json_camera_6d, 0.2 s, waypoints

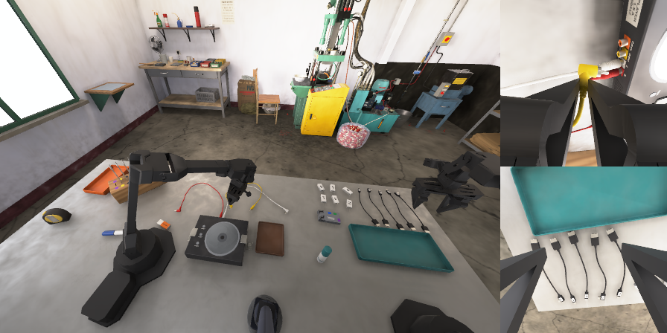R 599 138 565, 4 77 64, -97 -13 21, 66. L -87 157 731, -42 77 48, -28 40 -87, 7. Camera 676, 0 -75 -66
{"right": {"position": [0.599, 0.138, 0.565], "rotation": [-0.247, 0.629, -0.737, -0.968, -0.130, 0.213], "gripper": 0.066}, "left": {"position": [-0.087, 0.157, 0.731], "rotation": [0.863, 0.504, -0.049, -0.281, 0.396, -0.874], "gripper": 0.007}}

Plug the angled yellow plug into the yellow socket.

{"right": {"position": [0.599, 0.138, 0.565], "rotation": [-0.247, 0.629, -0.737, -0.968, -0.131, 0.213], "gripper": 0.066}, "left": {"position": [-0.091, 0.160, 0.726], "rotation": [0.888, 0.445, 0.114, -0.155, 0.524, -0.837], "gripper": 0.002}}
